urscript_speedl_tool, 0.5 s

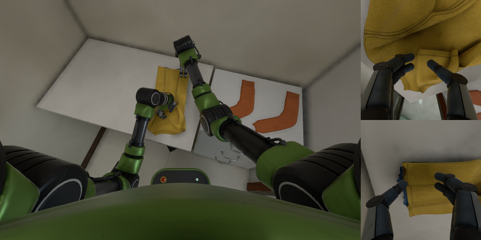R 21 697 618, 0 100 0, -8 0 -100, 55, tips 0 -37 146, 12 35 147, -12 35 147. L -70 744 371, 0 100 0, 79 0 61, 25, tips 0 21 146, 12 -21 146, -12 -21 146. Base. Camera 1572, 0 92 40, 100 0 0

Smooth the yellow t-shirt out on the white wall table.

speedl(in_tool([0.000, 0.000, 0.000, 0.00, 0.00, 0.00]), a=5) # right
rq_move(143) # right
set_thumb([0.000, 0.000, 0.000]) # right
set_index([0.000, 0.000, 0.000]) # right
set_middle([0.000, 0.000, 0.000]) # right
speedl(in_tool([-0.001, 0.001, 0.044, 0.00, 0.00, 0.00]), a=5) # left
rq_move(214) # left
set_thumb([0.000, -0.008, -0.002]) # left
set_index([0.000, 0.005, -0.001]) # left
set_middle([0.000, 0.006, -0.001]) # left
set_base([0.000, 0.000, 0.000])
